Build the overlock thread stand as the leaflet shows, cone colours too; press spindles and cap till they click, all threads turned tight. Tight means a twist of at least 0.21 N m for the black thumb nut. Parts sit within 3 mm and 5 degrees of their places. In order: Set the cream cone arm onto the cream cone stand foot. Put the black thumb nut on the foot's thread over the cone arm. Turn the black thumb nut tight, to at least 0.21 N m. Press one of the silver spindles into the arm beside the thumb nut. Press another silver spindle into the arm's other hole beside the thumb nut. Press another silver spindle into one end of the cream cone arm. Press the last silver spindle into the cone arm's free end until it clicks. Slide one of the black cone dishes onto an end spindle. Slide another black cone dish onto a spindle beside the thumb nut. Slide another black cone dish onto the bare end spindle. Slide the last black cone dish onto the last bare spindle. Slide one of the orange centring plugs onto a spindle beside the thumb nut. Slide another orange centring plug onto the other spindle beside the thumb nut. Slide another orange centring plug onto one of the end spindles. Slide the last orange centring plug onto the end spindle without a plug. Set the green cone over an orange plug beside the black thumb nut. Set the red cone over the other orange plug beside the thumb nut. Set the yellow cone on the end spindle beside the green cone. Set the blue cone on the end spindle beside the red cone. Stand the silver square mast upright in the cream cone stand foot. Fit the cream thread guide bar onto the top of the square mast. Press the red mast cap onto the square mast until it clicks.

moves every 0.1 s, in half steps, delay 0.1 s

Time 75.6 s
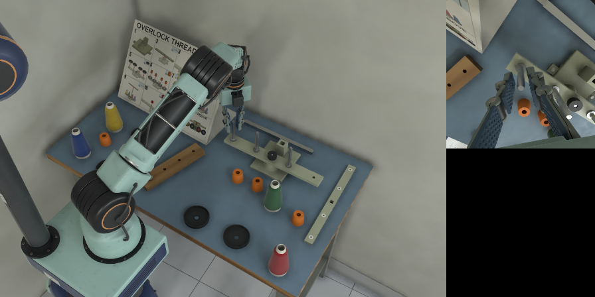C549 R496796539500600500596500529024e478682466

R474446486500504500500
R442474470500508500500
R412492453499512501500
R392500443499516501500
R383504439499518501500
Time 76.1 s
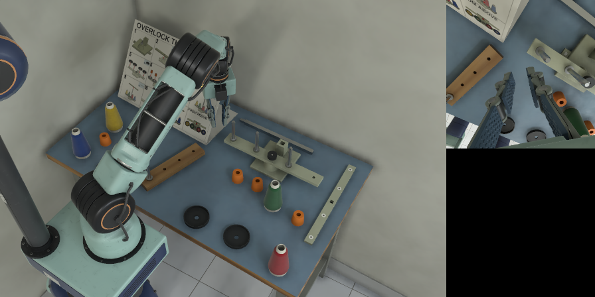C549 R478789530500600500598500520024e469667459

R383506439500518500500
R379506438499518501506
R380508439499516501500e445464488
R385512441499516501500
R387514441499516501500
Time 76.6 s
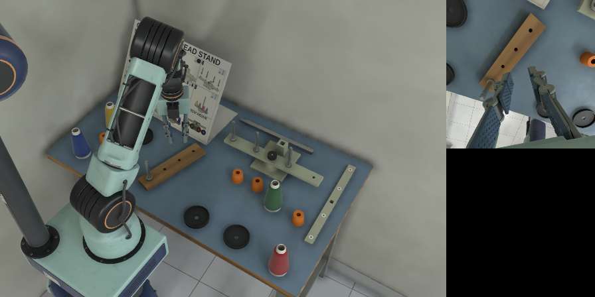C549 R446791514501600501600499504030e453655455

R397512446499516501500
R424510459499512501500
R451508474499508501500
R476504489
R492502497
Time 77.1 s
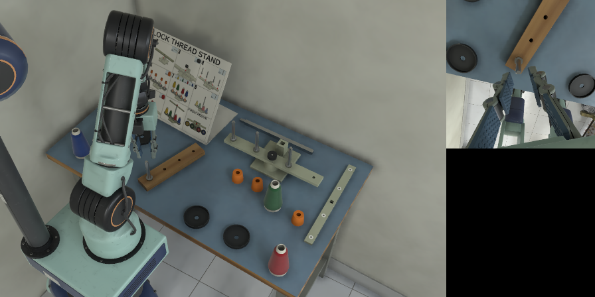C549 R428793504501600500600499494030e442652455

hold
hold
R500522503
R499546501
R499562501
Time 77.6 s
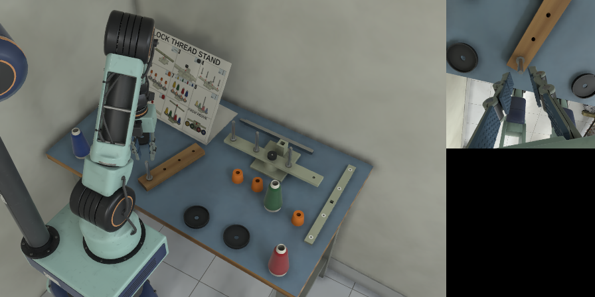C549 R428798504500600500600500494030e443654459

R500568500
R500570500
R500568500
R500552500
R500534500500500500470
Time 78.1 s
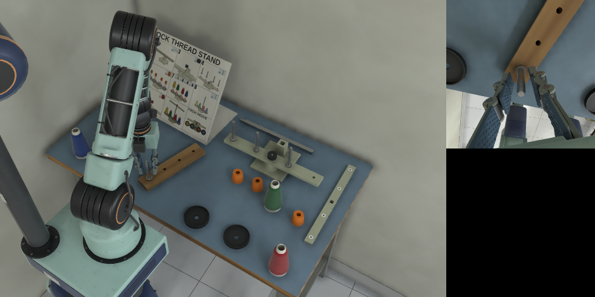C549 R428816504500600500600500494030e441665473

R500516500
hold
hold
hold
R500500500
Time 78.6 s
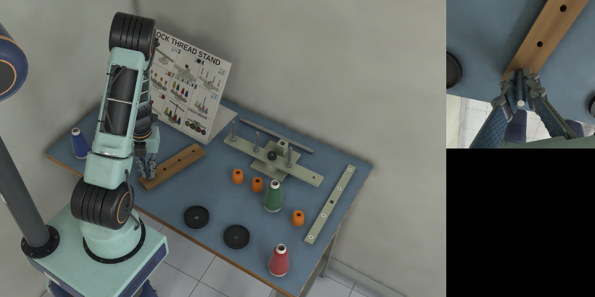C549 R428818504500600500600500494011e440666475

R500498500
R500486500
R503472500
R516468499500504500500
R534470498500508500500
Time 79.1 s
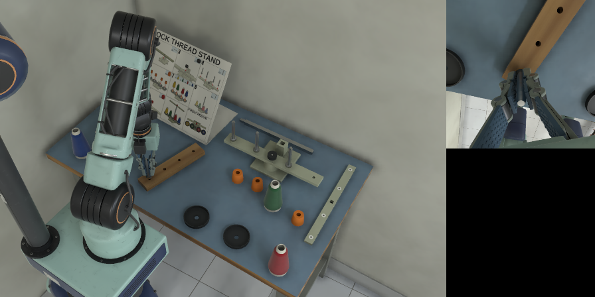C549 R429813504500600500600500493010e442663471

R565474497500516500500
R596478495501522501500e565490458
R618480494501526501500e574494453
R628478493500530500500e570498451
R626478494500530500500
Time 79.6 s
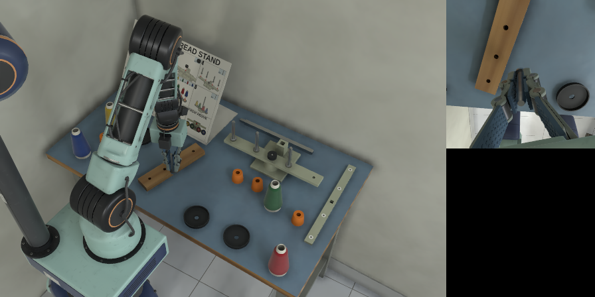C549 R455807503499600500596501473010e458660459

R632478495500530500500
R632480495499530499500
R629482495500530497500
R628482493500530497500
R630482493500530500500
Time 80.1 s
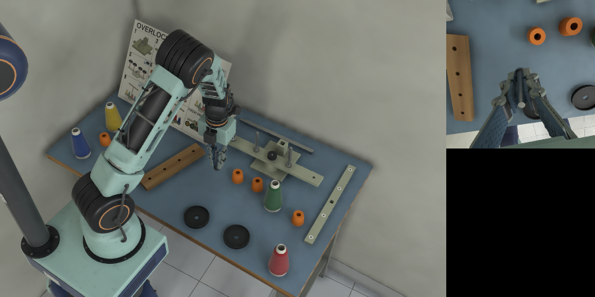C549 R490801501499600500585501447010e472663449

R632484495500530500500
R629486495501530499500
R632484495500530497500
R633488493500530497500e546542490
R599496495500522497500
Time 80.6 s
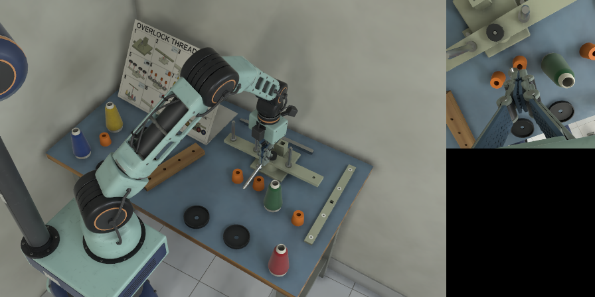C549 R526797499499600500567501425000e484672445

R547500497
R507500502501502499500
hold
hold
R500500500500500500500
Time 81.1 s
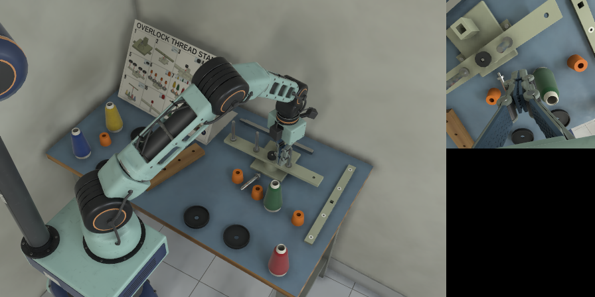C549 R532797499499600501563501422000e487675445

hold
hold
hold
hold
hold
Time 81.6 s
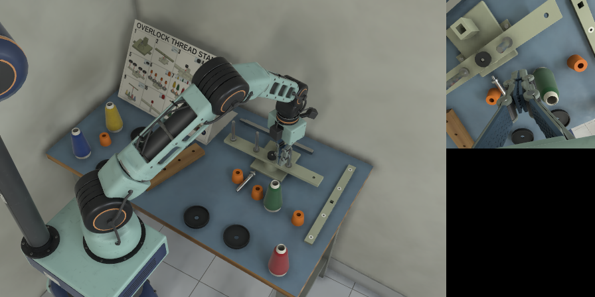C549 R532797499499600501563501422000e487675445

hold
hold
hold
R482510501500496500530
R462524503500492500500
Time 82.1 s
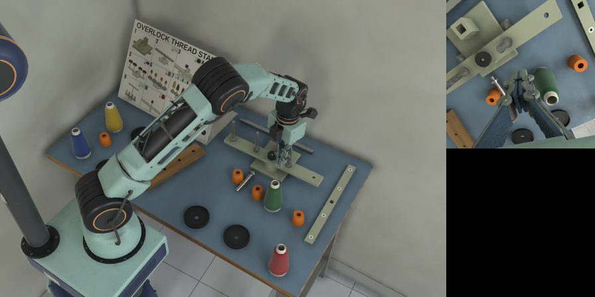C549 R531798499499600501564501423000e486674445

R436538505500486500500
R418548506499482499500
R409552505499480499500
R415550506499480499500
R433540502500484500500
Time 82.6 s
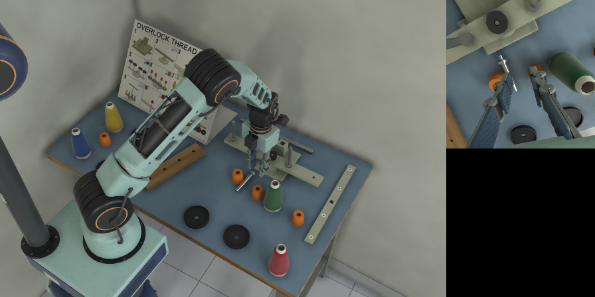C549 R510810500500600500575500434030e482673451

R457524504500490500500
R479512501
hold
hold
hold
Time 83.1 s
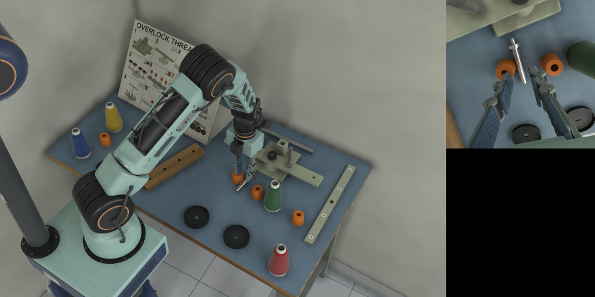C549 R504814501500600500578500438030e480673454

R488502487500502500496
R477506475
R478518474500502500500
R485530481
R492542491499502501500
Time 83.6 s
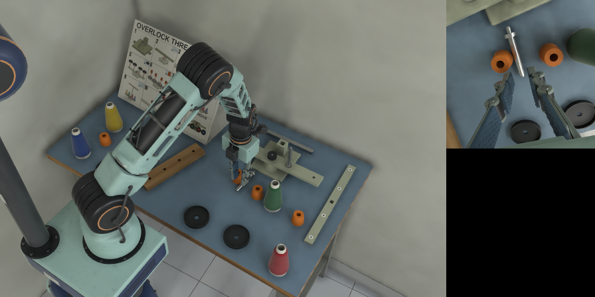C549 R500817496500600500577500436026e479673454

R499546499
R501540501
R500528500500500500474
R500514500
hold
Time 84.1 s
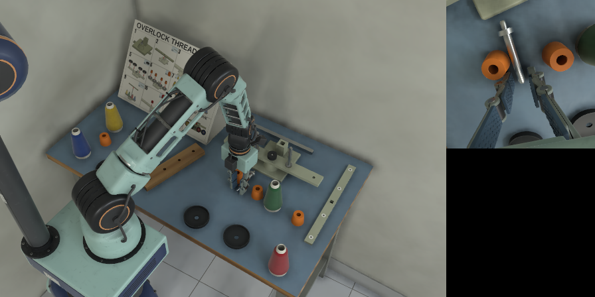C549 R500826496500600499577500436016e482679459

hold
hold
hold
R499498499
R495494486500502500500
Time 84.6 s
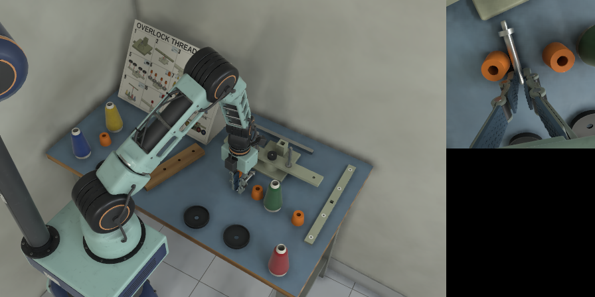C549 R500826496500600500577500436010e482679459

R488490473500508500500
R477490461500520500500
R466496458500532500500
R464500465500538500500
R470500473500542500500
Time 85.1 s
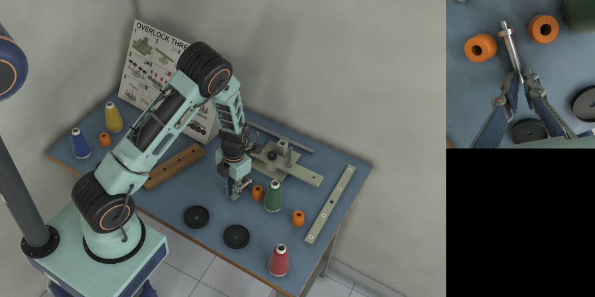C549 R493825486500600500561500421010e477673458

R477498484499542501500
R481500488499542501500
R486500491500542500500
R489500494499542499500
R489500497499544499500
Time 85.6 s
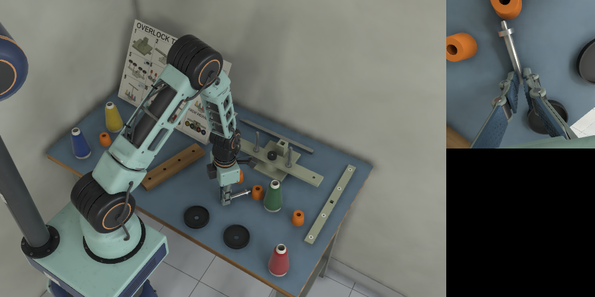C549 R488825483500600500525500403010e472671461

R490500498500542500500
R492500497500544500500
R490500498500542500500
R490500498500542500500
R490500498500542500500
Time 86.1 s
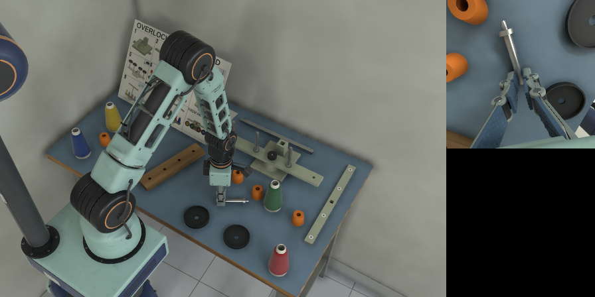C549 R486825483500600500485500401010e469671463

R490500498500542500500
R490502498499540499500
R493504498499530499500
R496508498500518500500
R500506500500508500500
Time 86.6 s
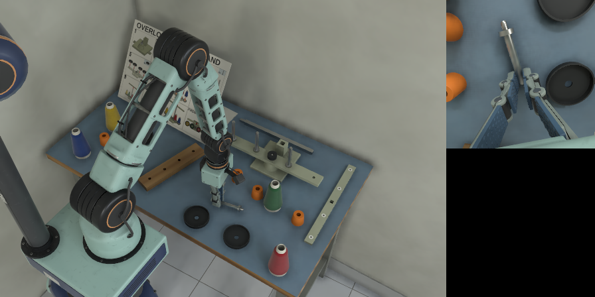C549 R484826482500600500456500410010e466671466

hold
hold
hold
R500500500500500500517
hold
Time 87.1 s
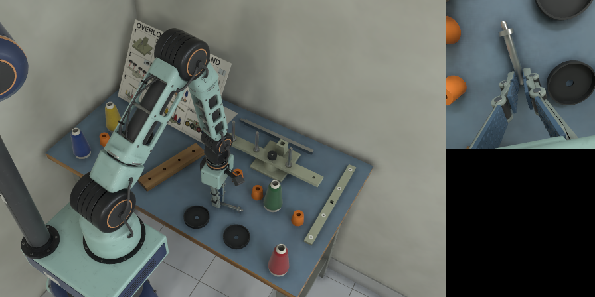C549 R484826483500600500455500411011e466672466

hold
hold
hold
hold
R500488500
R500470500500498500500
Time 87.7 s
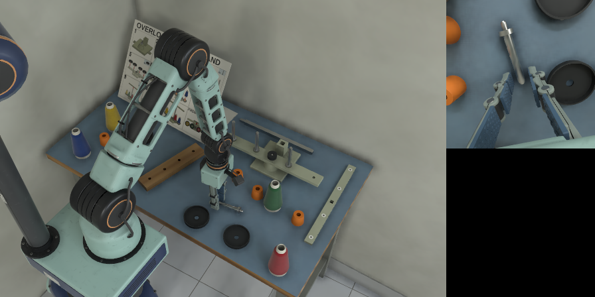C549 R484826483500600500455500411028e466671466

R500462500503490503500e498470466
R499468499504478507500e519478455
R500480497504460513500e540492452
R500492500504440519500
R501498499503428524500
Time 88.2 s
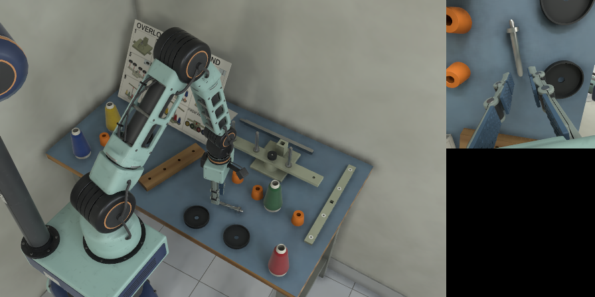C549 R484818482493600501476500403028e472667455

R501498499500424527500
R501496499498424524500
R501496499495422524500
R502498496489420524500
R502498496487422521500
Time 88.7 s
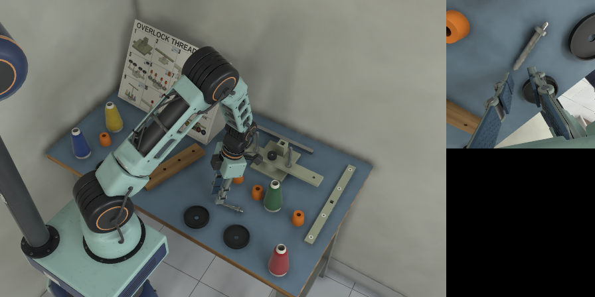C549 R484817482474596486547500412028e484676452

R503498497484424518500
R503496497482422516500
R504498496480420513500e487540553
R504498496477420508500
R504496496476420503500
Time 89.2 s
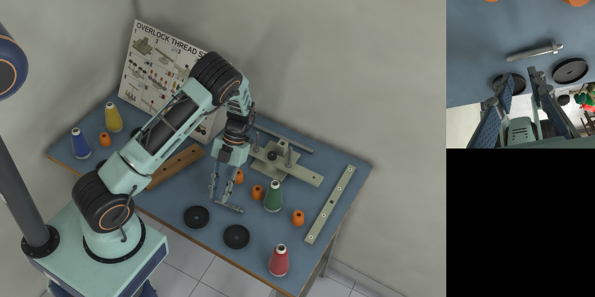C549 R485817481482587453594501466028e482686465

R506496497474420502500
R506496497475422499500
R507496499476424495500e444510552
R504496499478420491512
R504498499479422487500
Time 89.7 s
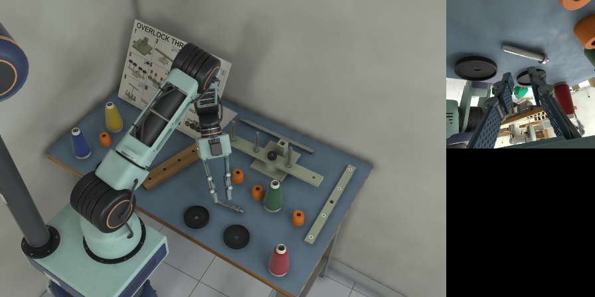C549 R486816480526573436592500538028e467690480

R506496500481424485500
R507496502484428485500e432502536
R504496502489440485500
R503498500493458490500
R501500501496474493500
